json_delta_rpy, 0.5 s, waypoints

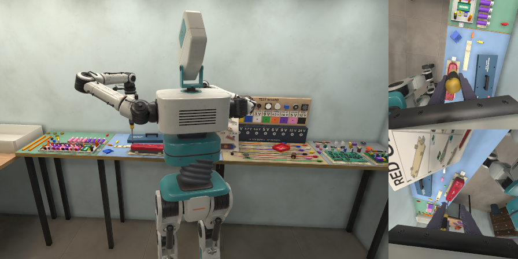R 400 18 242, 0 68 -73, -100 0 0, 44. L 429 287 223, 0 0 -100, 100 0 0, 35. Base. Camera -1049 264 712, 91 -23 -35, -24 -97 2

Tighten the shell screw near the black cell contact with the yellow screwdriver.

{"right": {"position": {"x": -0.1, "y": 0.1, "z": -0.1}, "rotation": {"roll": 0.0, "pitch": 0.0, "yaw": -0.1}}, "left": {"position": {"x": -2.8, "y": 1.0, "z": -5.0}, "rotation": {"roll": 0.1, "pitch": 0.3, "yaw": -31.5}, "grip": 0.01}}
